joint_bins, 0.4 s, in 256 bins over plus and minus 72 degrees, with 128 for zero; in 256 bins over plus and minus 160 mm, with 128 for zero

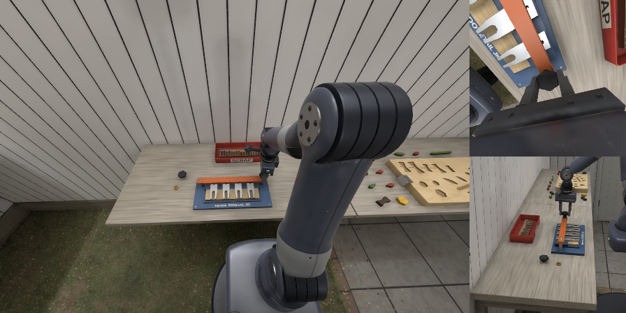R joints -1 24 105 0 51 -82, 423 4 89, 0 0 -100, 99 -13 0, 38. Torso joints 499. Base. Camera 20 150 673, 66 -2 -75, -4 -100 0

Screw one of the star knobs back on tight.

128 128 128 128 128 219 65 128 128 128 128
